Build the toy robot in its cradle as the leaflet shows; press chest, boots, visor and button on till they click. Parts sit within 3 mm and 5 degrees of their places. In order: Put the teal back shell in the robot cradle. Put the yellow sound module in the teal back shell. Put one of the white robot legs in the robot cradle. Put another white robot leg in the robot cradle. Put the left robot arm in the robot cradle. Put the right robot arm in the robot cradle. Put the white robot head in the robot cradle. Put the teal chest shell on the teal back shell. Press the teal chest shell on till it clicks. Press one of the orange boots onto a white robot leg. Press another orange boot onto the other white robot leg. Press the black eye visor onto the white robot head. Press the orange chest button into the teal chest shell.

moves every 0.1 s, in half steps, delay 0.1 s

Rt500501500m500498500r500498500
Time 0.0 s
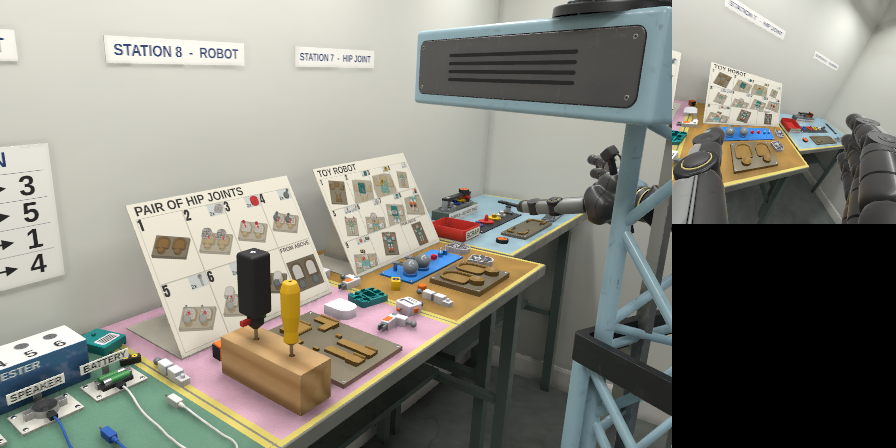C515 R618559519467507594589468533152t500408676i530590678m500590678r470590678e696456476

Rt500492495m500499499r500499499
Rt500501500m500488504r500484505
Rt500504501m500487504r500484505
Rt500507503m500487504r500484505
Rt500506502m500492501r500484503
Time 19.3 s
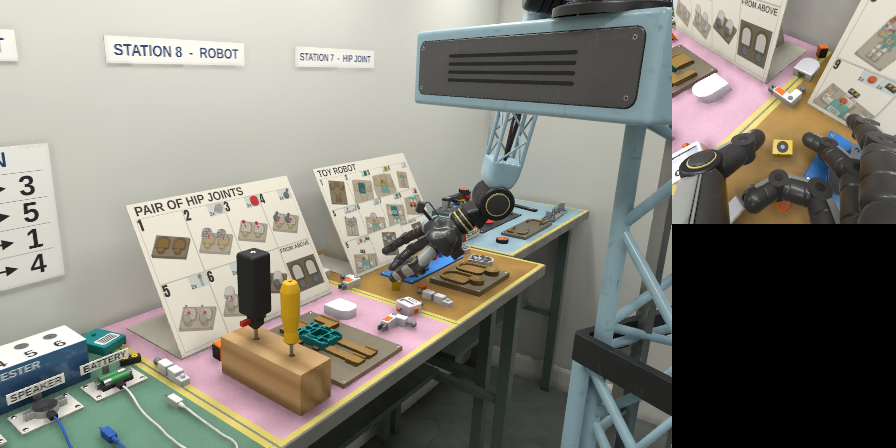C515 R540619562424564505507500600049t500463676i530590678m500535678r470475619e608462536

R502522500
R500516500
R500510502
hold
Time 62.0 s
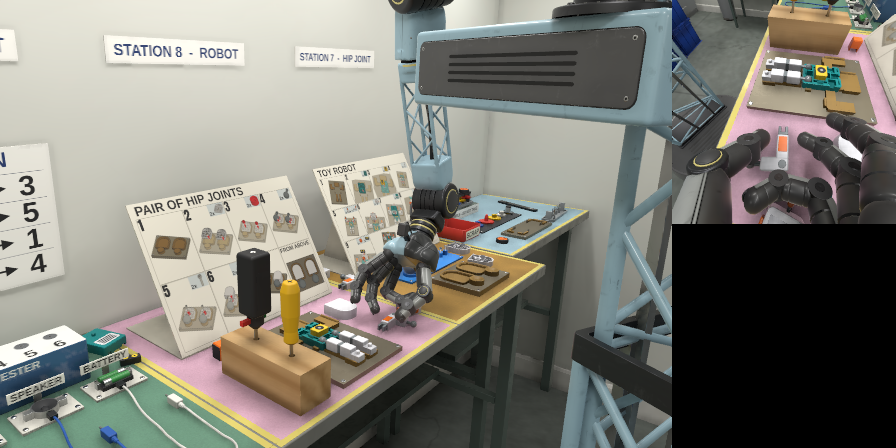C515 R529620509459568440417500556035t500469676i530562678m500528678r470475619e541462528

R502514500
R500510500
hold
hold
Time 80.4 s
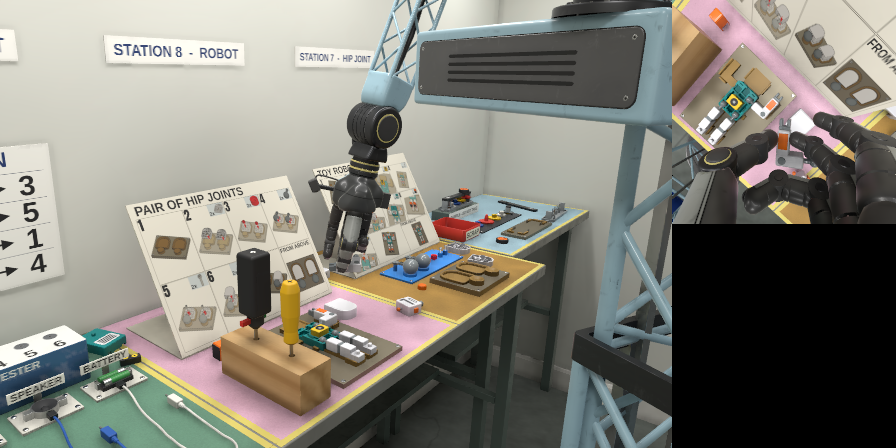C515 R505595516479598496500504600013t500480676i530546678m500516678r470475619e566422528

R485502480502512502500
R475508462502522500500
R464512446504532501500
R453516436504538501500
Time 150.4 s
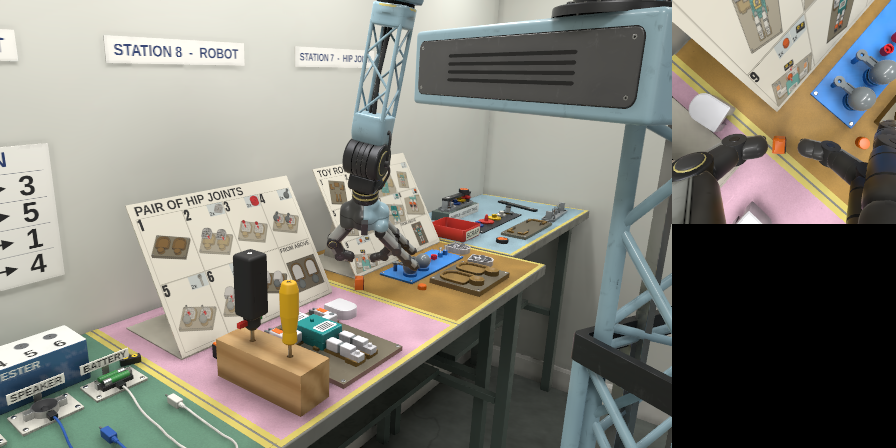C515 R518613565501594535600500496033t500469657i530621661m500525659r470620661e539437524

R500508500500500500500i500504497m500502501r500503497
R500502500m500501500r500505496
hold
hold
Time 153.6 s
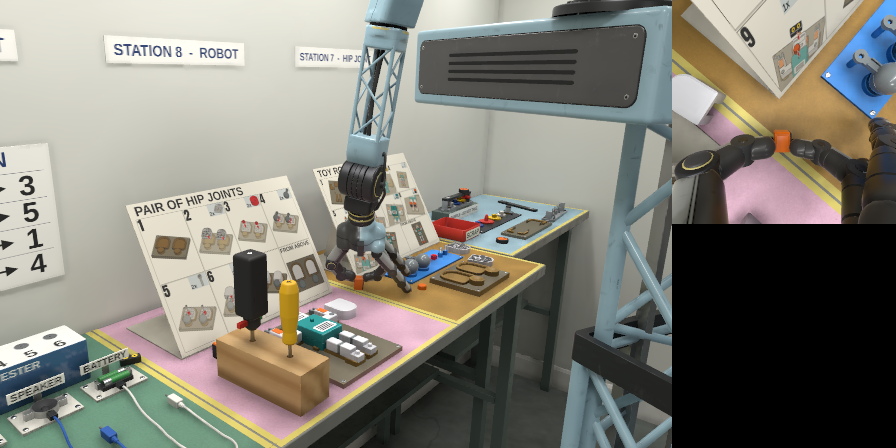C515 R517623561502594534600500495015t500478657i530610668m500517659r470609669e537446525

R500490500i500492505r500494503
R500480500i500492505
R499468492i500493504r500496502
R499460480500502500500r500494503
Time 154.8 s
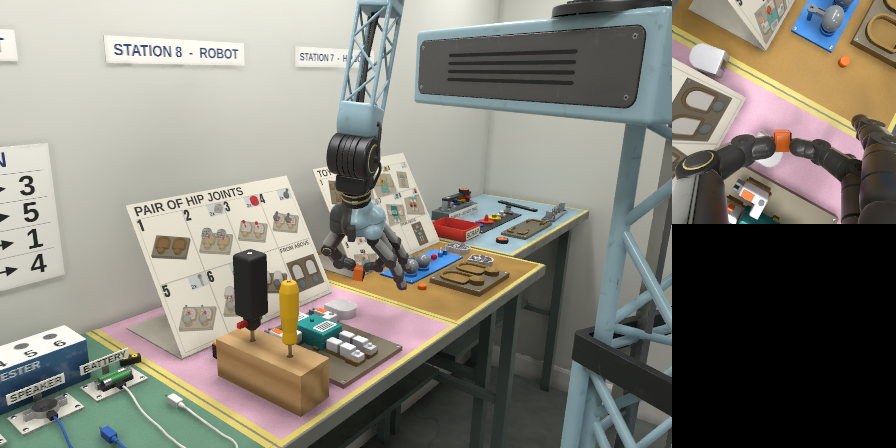C515 R515605526509594533596501471015t500478657i530595676m500517660r470594676e533429519

R496492392498524498500
R496494392500524500500
R498498393500524500500
R498502393500524498500
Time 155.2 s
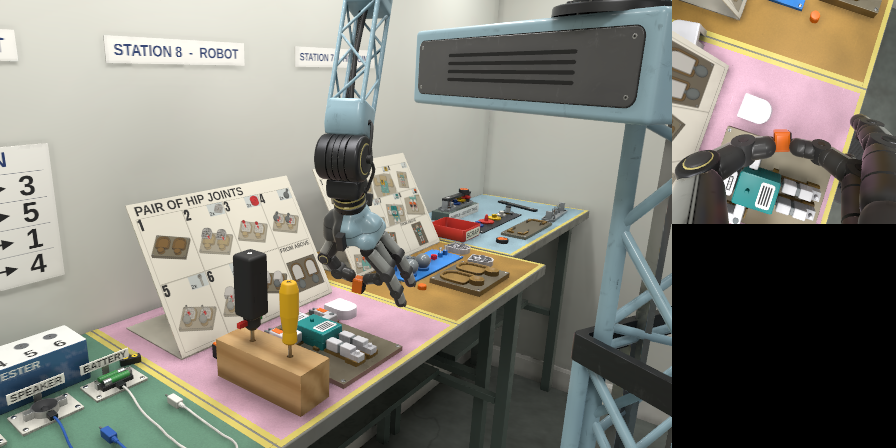C515 R514603503515594531589501454015t500478657i530595676m500517660r470594676e527431516

R495506394500524498500e453530479
R495508400500522498500e455532479
R499512411498520500500e459534480
R500514421498516500500e466536485
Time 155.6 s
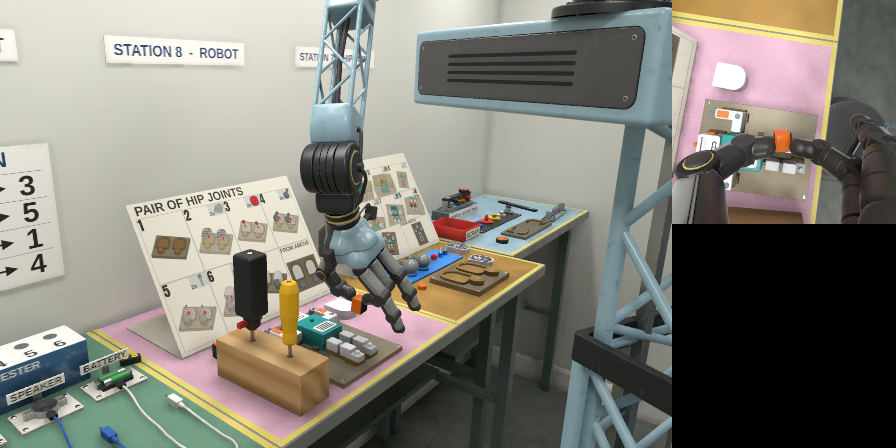C515 R513605481520594528580500440015t500478657i530595676m500517660r470594676e517438512

R498516433498512500500
R498516445500510498500
R500518460
R498518471500504500500
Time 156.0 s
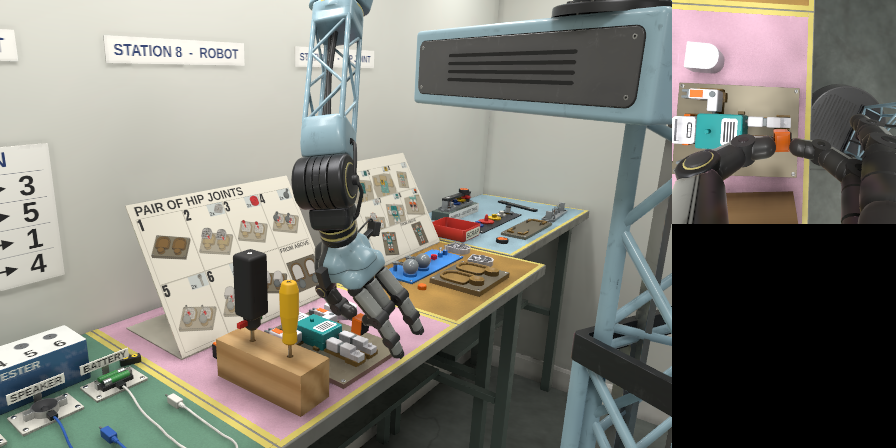C515 R513609469523594527575500434015t500478657i530595676m500517660r470594676e511446509

R500518484
R501514494
R500508500
hold
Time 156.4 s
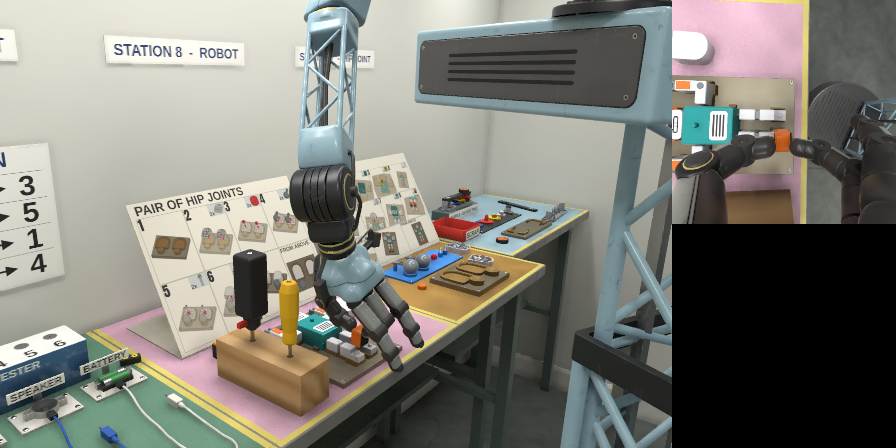C515 R513612467523594526575500434015t500478657i530595676m500517660r470594676e510449509

hold
hold
R500502500496500501500
R500504498493502503500
R500502500493504505500
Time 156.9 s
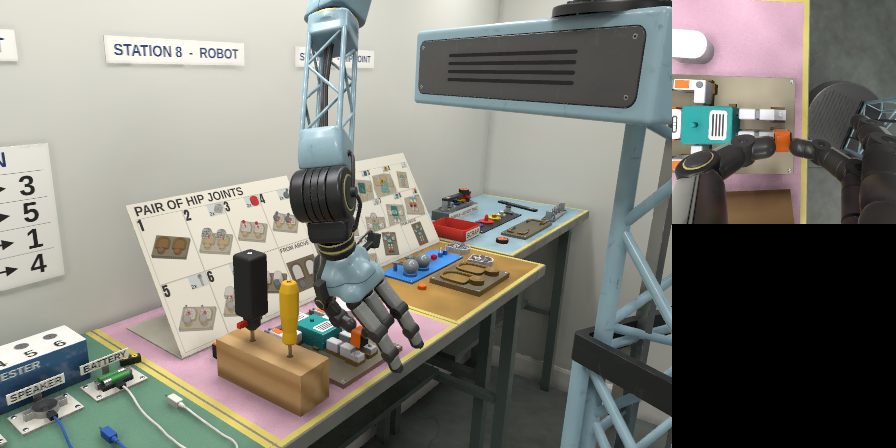C515 R512612467523594524575499433015t500478657i530595676m500517660r470594676e511449510

R500502498491504505500
R500502498491504503500
R500504500491504503500
R500506500
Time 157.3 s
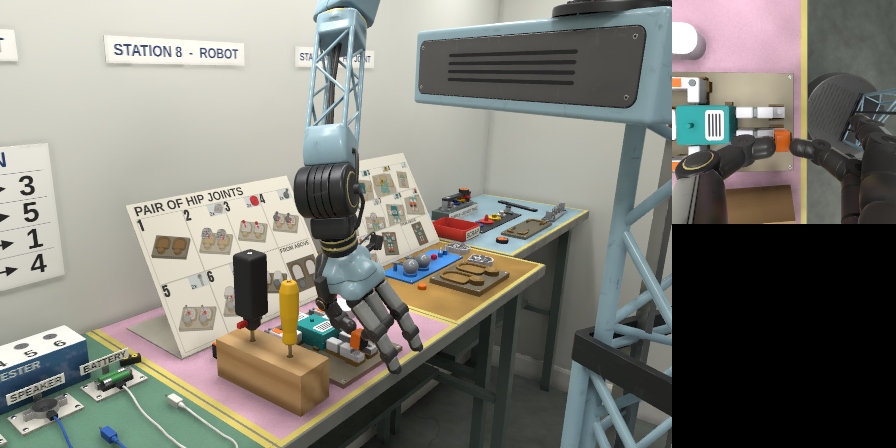C515 R512613466521596518573498431015t500478657i530595676m500517660r470594676e516449513

R502510500
R500510500
R500510500500500502500
hold
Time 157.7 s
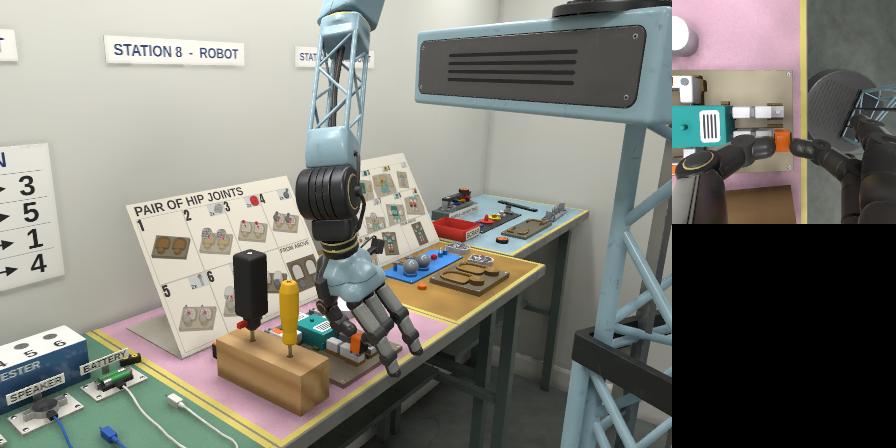C515 R512615466520597517572497431015t500478657i530595676m500517660r470594676e516451514

hold
hold
hold
hold
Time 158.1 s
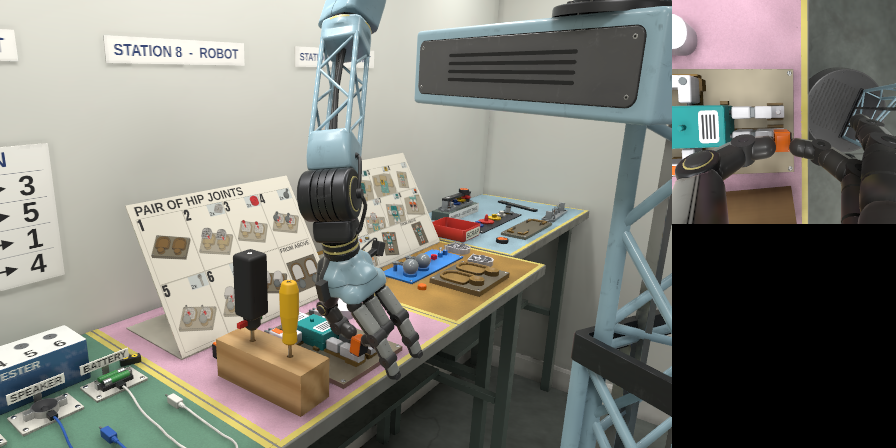C515 R513615467519597517572497431015t500478657i530595676m500517660r470594676e517451514

R500502502
R498502502
R498504502500500498500
R498504502
R500506502
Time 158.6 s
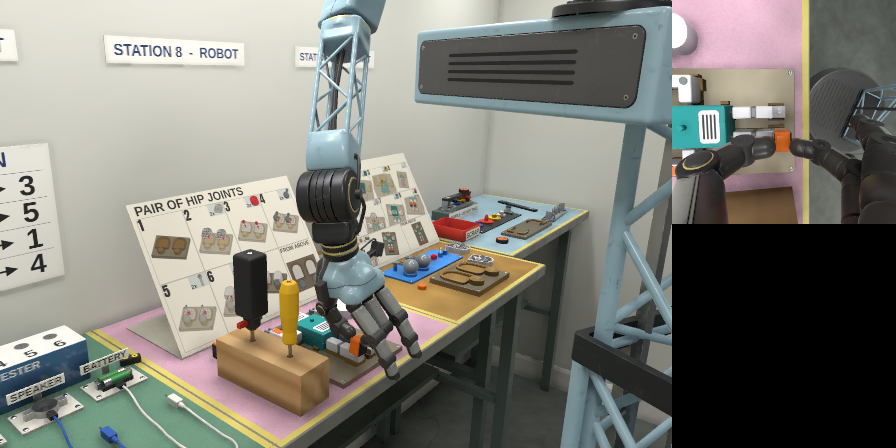C515 R512616467520596517572497431015t500478657i530595676m500517660r470594676e516452514

R500506500
R500500500
hold
hold
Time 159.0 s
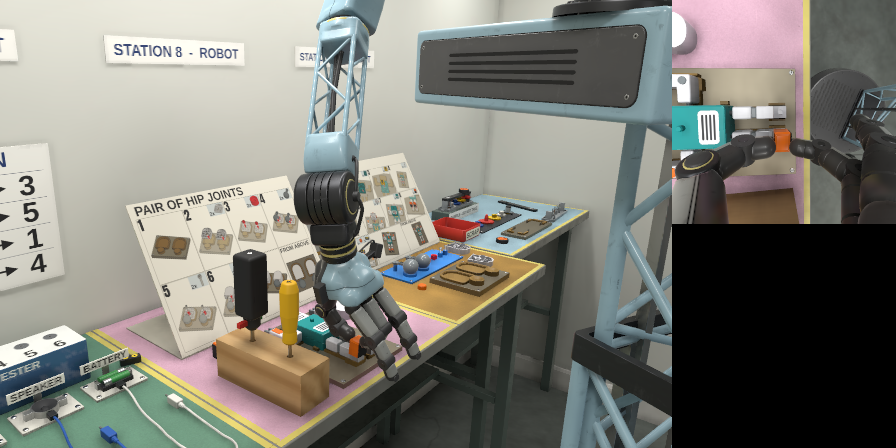C515 R512616467520596517572497431015t500478657i530595676m500516660r470594676e516452514

hold
hold
hold
hold
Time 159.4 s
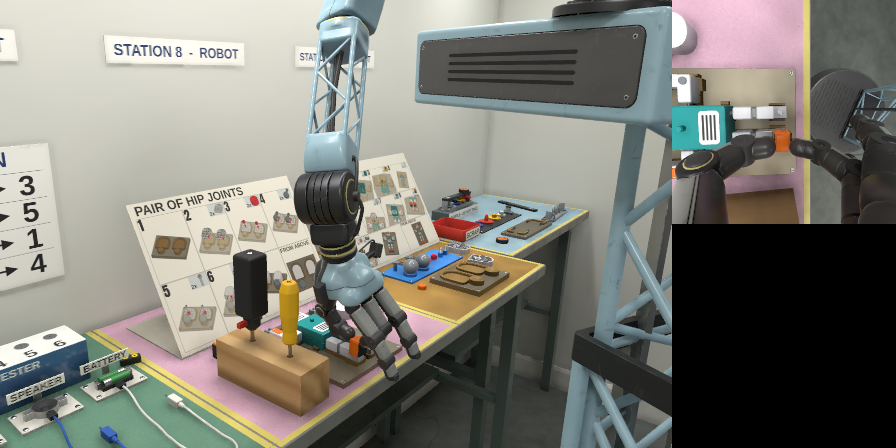C515 R512616467520596517572497431015t500478657i530595676m500517660r470594676e516452514

R502498500
R502494500
R500492500
R500496500
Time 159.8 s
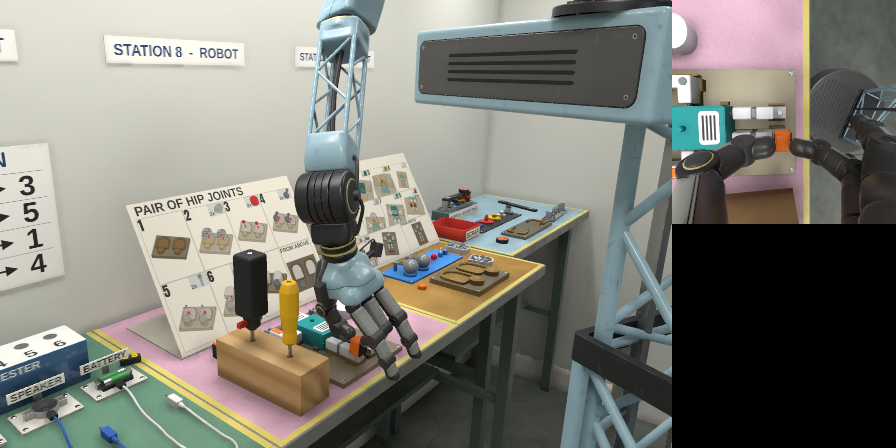C515 R512616467520596517572497431015t500478657i530595676m500517660r470594676e516451514

R500502500
R502504500498500502500
R502504500
R502504500
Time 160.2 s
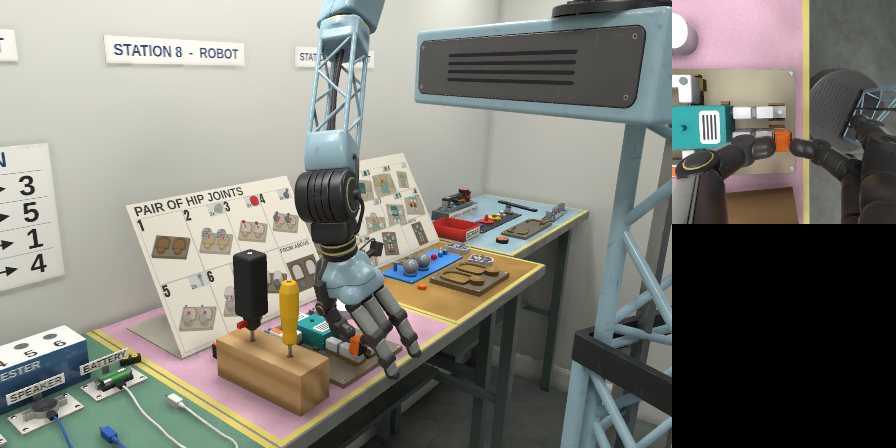C515 R512616467520597516572497431015t500478657i530595676m500517660r470594676e517451514

R500506500
R500506500
R500500500
hold
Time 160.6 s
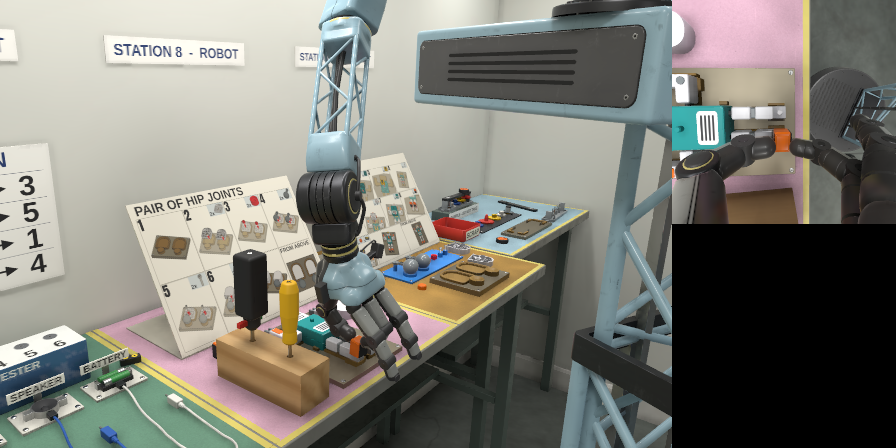C515 R512617467520597516572497431015t500478657i530595676m500517660r470594676e517452514

R500500500
hold
hold
hold
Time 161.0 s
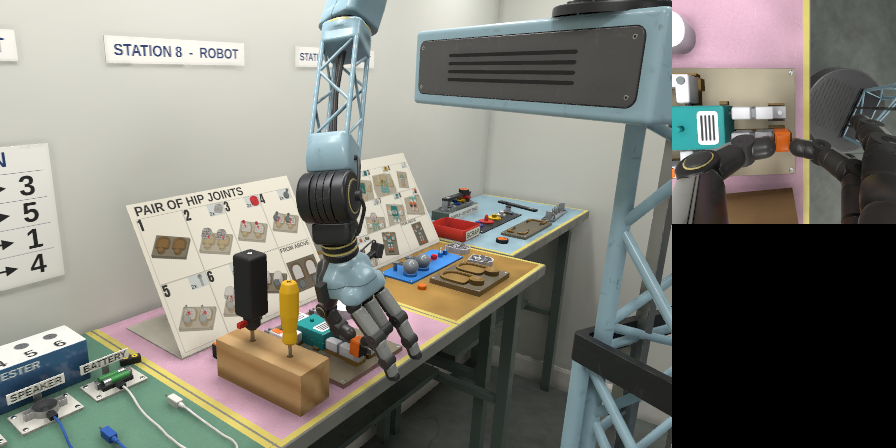C515 R512616467520597516572497431015t500478657i530595676m500517660r470594676e517452514

R500494500
R500492500
R500494500
hold
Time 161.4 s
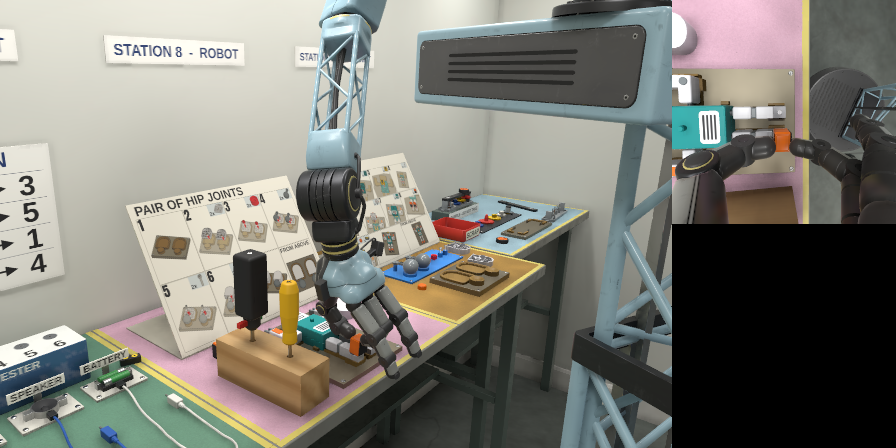C515 R512615467519597516572497431015t500478657i530595676m500517660r470594676e517451514

hold
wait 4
R500500500498500500500
hold
R500500502
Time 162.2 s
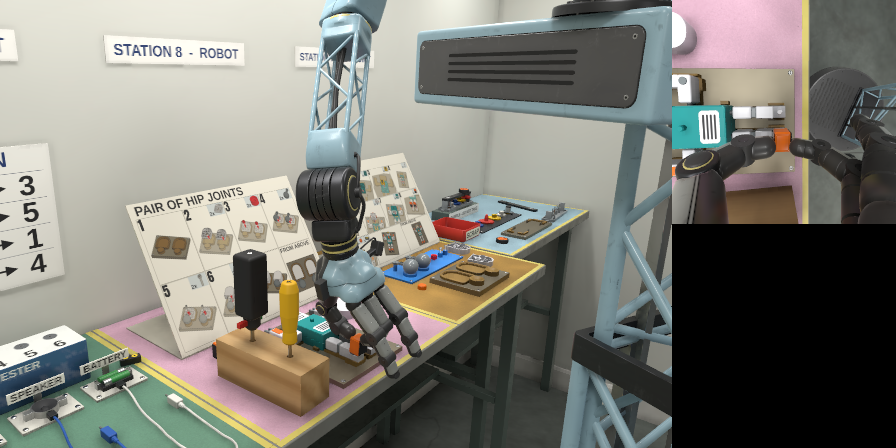C515 R512615467520597515572496431015t500478657i530595676m500517660r470594676e517451515

R500502500498498500500
R500502500
R500500500498500500500
R500500500
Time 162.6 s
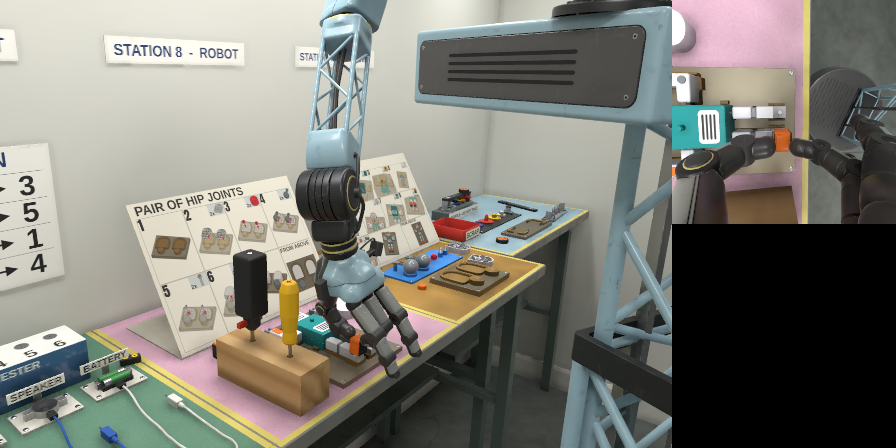C515 R512616467520597514573495431015t500478657i530595676m500517660r470594676e518451515

R500500500498500502500
R500502500
R500504500498498500500
R500506500
